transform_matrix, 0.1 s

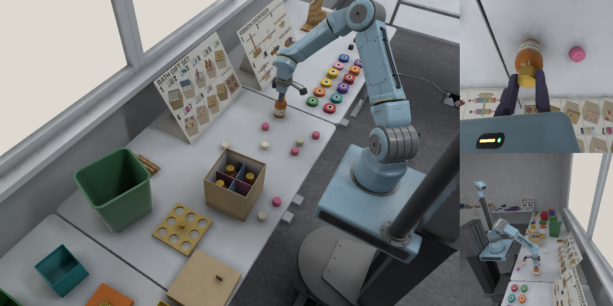R 524 -205 106, 1 -1 -100, -18 98 -1, 28. Base. Camera 101 884 1093, 34 -55 -76, -85 -53 1
matrix: -0.984 -0.178 0.006 0.524 -0.178 0.984 -0.007 -0.205 -0.005 -0.008 -1.000 0.106; gripper: 0.028
base: 0.000 0.000 0.000

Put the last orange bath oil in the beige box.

matrix: -0.984 -0.178 0.008 0.523 -0.178 0.984 -0.006 -0.199 -0.007 -0.007 -1.000 0.123; gripper: 0.001
